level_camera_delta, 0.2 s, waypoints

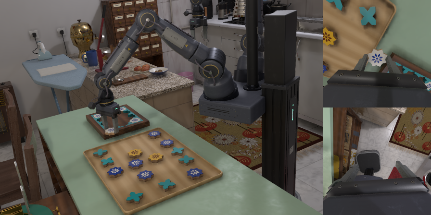R 181 377 1986, 0 100 0, 64 0 77, 110. L -293 621 1385, 0 100 0, -78 0 63, 56. Base. Camera 694, -4 36 93, 99 11 0

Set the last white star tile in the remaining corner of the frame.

R500500500500500500500 L487500552500501500496 B500500500
